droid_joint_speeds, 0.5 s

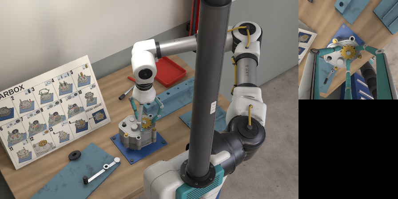R joints 105 46 -104 113 -85 82 53, 440 -130 119, 0 0 -100, -98 -22 0, 54, tips 0 -33 200, 29 17 199, -29 16 199. Torso joints 323. Base. Camera -408 406 1342, 56 -37 -74, -54 -84 1

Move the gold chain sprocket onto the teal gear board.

[0.01, 0.00, -0.01, 0.00, 0.00, -0.01, 0.00, 0.82, 0.000, 0.012, -0.002, -0.011, -0.007, -0.002, 0.013, -0.005, -0.002, -0.001, 0.000, 0.000, 0.000]
